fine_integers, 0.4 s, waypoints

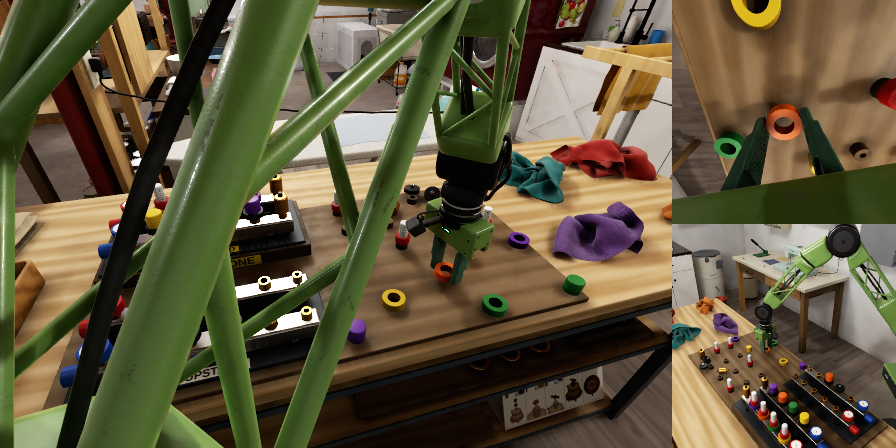R 802 -168 895, 0 0 -100, 65 76 0, 40. Base. Camera 272 -137 1367, 76 27 -59, 33 -94 0
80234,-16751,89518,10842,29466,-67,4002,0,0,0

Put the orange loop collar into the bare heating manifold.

73155,-4375,93098,10865,29550,12,3568,-2,10,1
